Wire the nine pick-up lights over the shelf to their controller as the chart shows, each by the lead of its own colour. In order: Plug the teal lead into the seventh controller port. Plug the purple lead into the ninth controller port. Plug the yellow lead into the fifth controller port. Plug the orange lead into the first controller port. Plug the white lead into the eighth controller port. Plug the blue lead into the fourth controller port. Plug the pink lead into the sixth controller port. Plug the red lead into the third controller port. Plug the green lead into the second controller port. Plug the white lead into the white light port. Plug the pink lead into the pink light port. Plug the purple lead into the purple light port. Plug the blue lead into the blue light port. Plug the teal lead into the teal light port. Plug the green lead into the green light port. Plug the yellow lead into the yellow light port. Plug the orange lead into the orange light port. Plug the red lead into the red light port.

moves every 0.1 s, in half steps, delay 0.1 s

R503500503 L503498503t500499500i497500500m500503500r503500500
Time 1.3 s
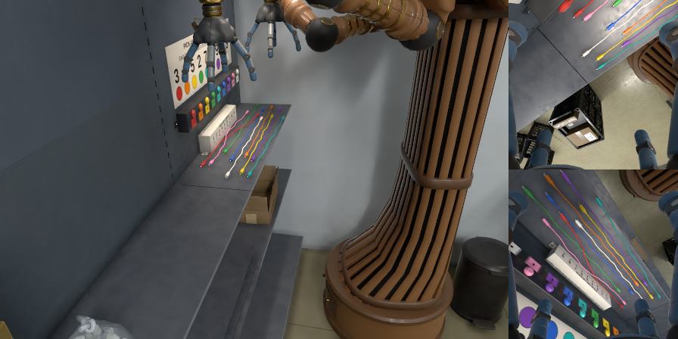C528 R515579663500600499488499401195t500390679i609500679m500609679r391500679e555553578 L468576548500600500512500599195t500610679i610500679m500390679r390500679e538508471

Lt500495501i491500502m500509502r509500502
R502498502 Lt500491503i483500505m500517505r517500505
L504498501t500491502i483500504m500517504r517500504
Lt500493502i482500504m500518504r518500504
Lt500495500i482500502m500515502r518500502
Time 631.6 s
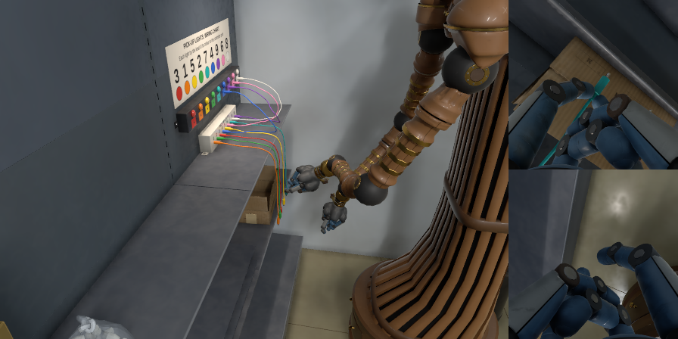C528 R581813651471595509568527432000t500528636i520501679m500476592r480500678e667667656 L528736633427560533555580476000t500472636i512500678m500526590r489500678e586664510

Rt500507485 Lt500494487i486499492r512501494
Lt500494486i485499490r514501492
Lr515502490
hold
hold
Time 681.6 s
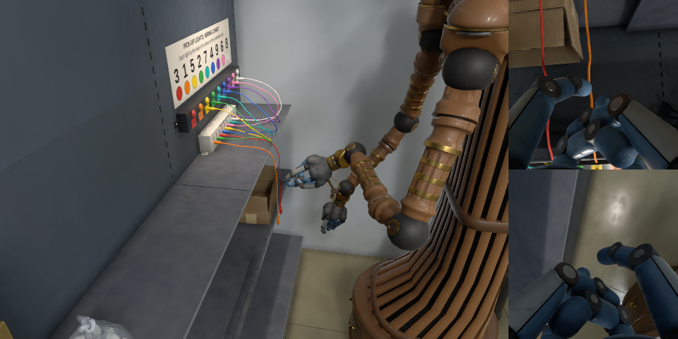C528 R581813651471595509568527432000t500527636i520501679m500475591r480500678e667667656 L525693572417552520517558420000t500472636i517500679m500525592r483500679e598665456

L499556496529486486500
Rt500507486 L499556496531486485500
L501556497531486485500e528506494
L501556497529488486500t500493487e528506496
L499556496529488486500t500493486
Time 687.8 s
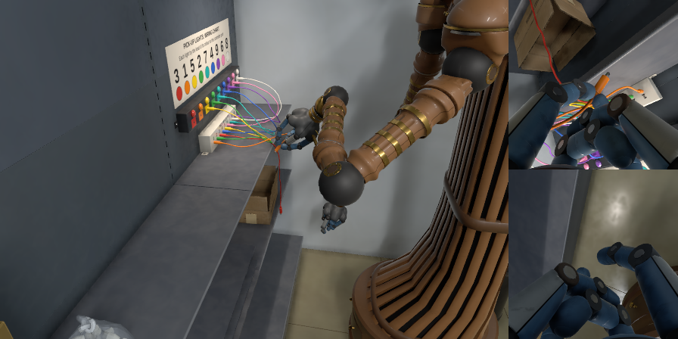C528 R581813651471595509568527432000t500528636i520501679m500475592r480500678e667667656 L518648573440571536462514409000t500472636i510500678m500525592r490500678e546617446

L489458498479528514500
L489458498479528512500
Rt500507486 L489456498481526511500
L489456498481526511500
L490458497479528514500
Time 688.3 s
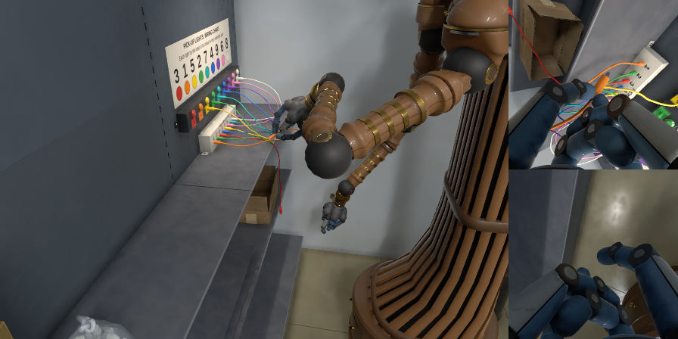C528 R581813651471595509568527432000t500528636i520501679m500476592r480500678e667667656 L515636573440571537439490421000t500472636i510500678m500525592r490500678e537596445

Rt500507485 L490458497479528514500
L489458498479526512500
L489456498479526512500
L489456498479528514500
L489458498479528514500
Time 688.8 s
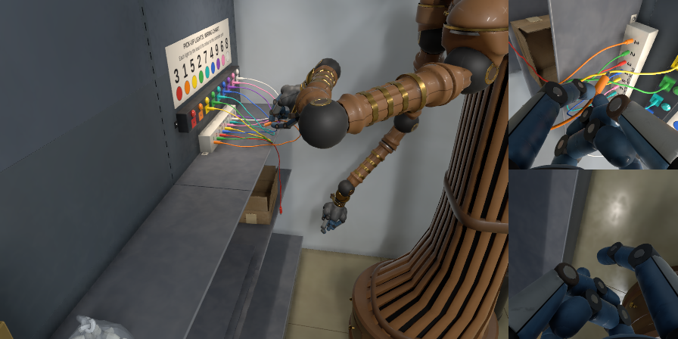C528 R581813651471595509568527432000t500528636i520501679m500476592r480500678e667667656 L511625572441571538424467444000t500472636i510500678m500524592r490500678e534575443

Rt500507486 L489458498479526512500
L486458496481526511500
L478460497481528513500e510430492
L452472496482528510500
Rt500506485 L428484494484526510500
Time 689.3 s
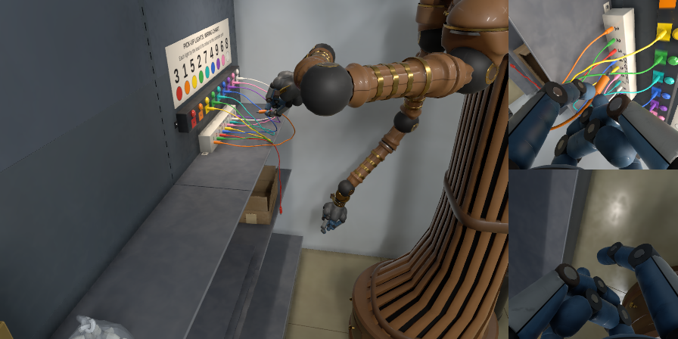C528 R581813651471595509568527432000t500528637i520501679m500476592r480500678e667667656 L506614572442571540419448474000t500473636i510500678m500524592r490500678e535555441

L409500490491522505500
L401512491496516501500
L397518492500512500500
L399518496500510500500
L408516503e488510519
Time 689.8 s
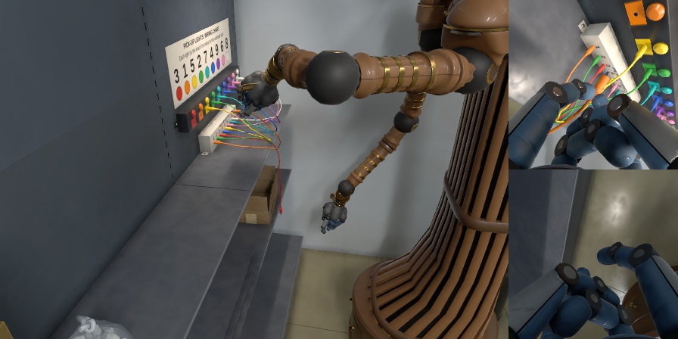C528 R581813651471595509568527432000t500527636i520501679m500475592r480500678e667667656 L478615571448573544418443495000t500472636i510500678m500525592r490500678e536552439

Rt500507486 L420512509503502501500e484512527
L438508511
L458506508
L480504503
L496500499
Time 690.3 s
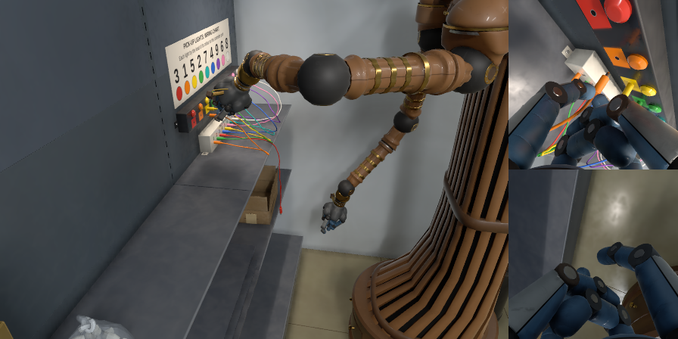C528 R581813651471595509568527432000t500528636i520501679m500475592r480500678e667667655 L461618574449572546418443497000t500472636i510500678m500524592r490500678e533553444

hold
hold
hold
hold
Rt500507486
L503498501
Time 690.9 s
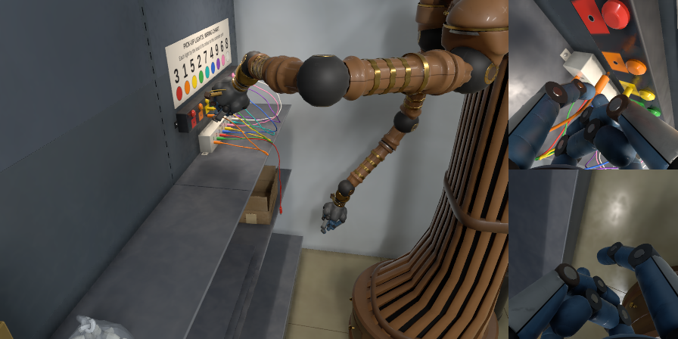C528 R581813651471595509568527432000t500528636i520501679m500476592r480500678e667667655 L460618574448572546418443496000t500472636i510500678m500524592r490500678e533554444

hold
Rt500507485
hold
hold
L497498499
L494498500501498502500
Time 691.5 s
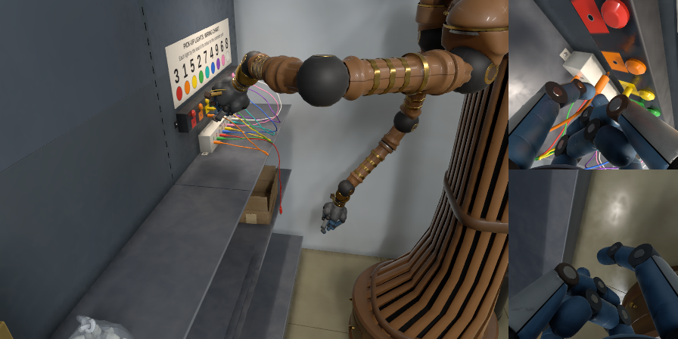C528 R581813651471595509568527432000t500528636i520501679m500476592r480500678e667667655 L460618574448572546418443496000t500472636i510500678m500524592r490500678e533554445

Rt500507486 L494498500
L493498498
L493496498501500502500
L496498499501498502500
Rt500506485 L498498501
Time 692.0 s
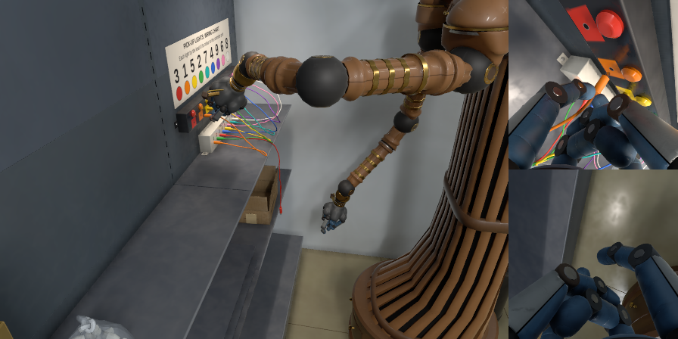C528 R581813651471595509568527432000t500528637i520501679m500476592r480500678e667667655 L457617574447571546419442495000t500472636i510500678m500524592r490500678e533554445

L498498501
L496498501
L496500501
L496498501
L496496499
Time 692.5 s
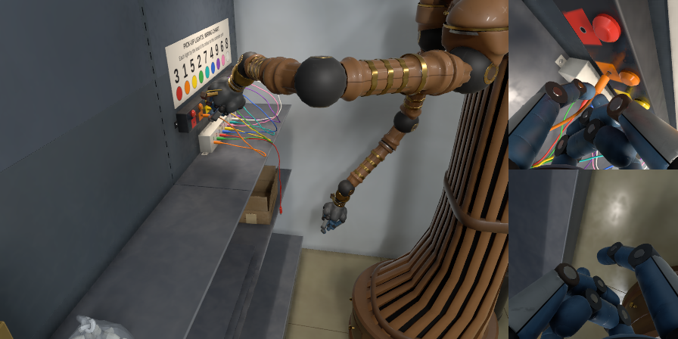C528 R581813651471595509568527432000t500527636i520501679m500475592r480500678e667667655 L455618575446571545419442495000t500472636i510500678m500525592r490500678e532555446

Rt500507486 L494496500
L494496500
L496498499
hold
L497498499
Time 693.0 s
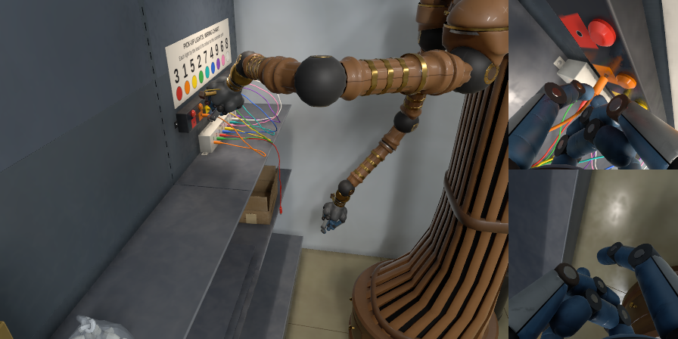C528 R581813651471595509568527432000t500528636i520501679m500475592r480500678e667667655 L454617575446571545419442495000t500472636i510498678m500524592r490498678e532555447

hold
hold
L494498500
L490498501
Rt500507486 L486496503
L484496503
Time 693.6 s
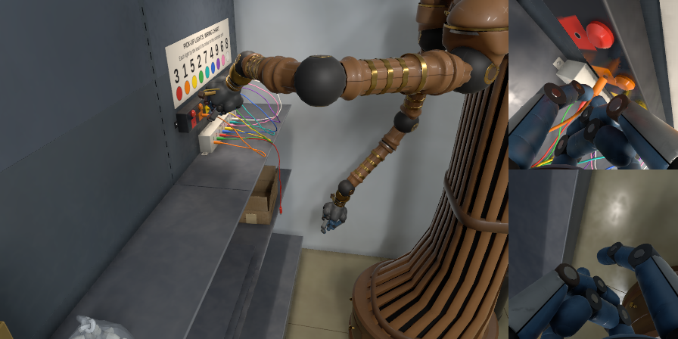C528 R581813651471595509568527432000t500528636i520501679m500476592r480500678e667667655 L454617575447571545418442495000t500472636i510496678m500524592r490496678e532555448

L483498500
Rt500507485 L483500500t500493487r512508492
L487498500t500493485r515511490
L490498501i488506493r515512491
L498502501
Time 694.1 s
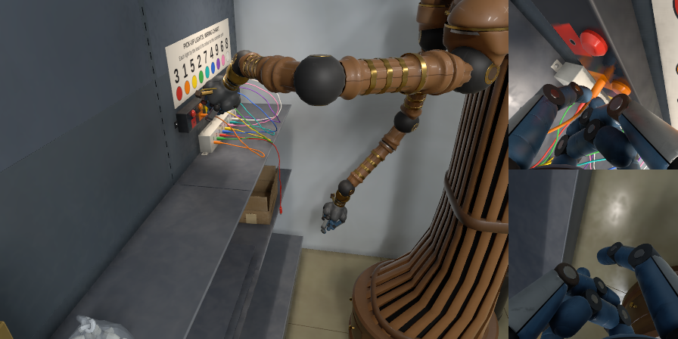C528 R581813651471595509568527432000t500528636i520501679m500475592r480500678e667667655 L452616575447572545418443495000t500472636i510494678m500524592r489495678e531555449

L506502500t500494488
Rt500507486 L510504499r515509491e501500497
L510504499e500500500
L508500499e499502503
Le499502503
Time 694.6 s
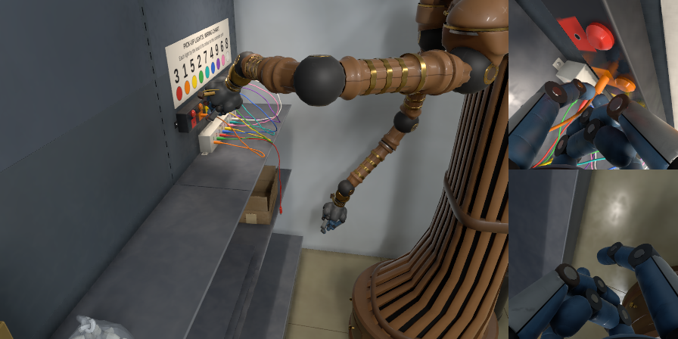C528 R580813651471595509568527432000t500528637i520501679m500476592r480500678e667667655 L454618575446571545419442495000t500472637i510501678m500524592r490502678e532555447

Rt500506485
hold
hold
hold
hold
L504496499
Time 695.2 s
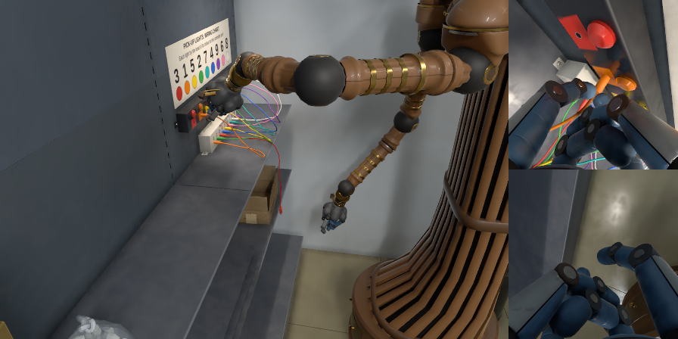C528 R581813651471595509568527432000t500527636i520501679m500475592r480500678e667667656 L454618575446571545419442495000t500472637i510502678m500524592r490503678e532554447

Rt500507486
hold
L504498499
hold
Li507500501r493500501
hold
Lt500493487i507499501r493499501
